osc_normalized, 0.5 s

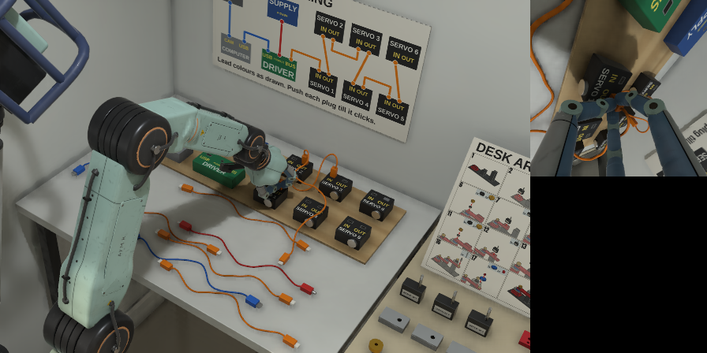R 563 -26 64, 60 -4 -80, 80 -1 60, 8, tips 0 -12 141, 12 -4 144, -11 -4 144. Base. Camera -564 -673 1152, 66 40 -64, 56 -83 5

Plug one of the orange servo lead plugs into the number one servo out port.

[0.002, 0.000, 0.030, 0.000, 0.000, 0.000, 0.92, 0.000, -0.065, 0.039, 0.221, 0.052, 0.164, -0.221, 0.060, 0.174, 0.000, 0.000, 0.000]
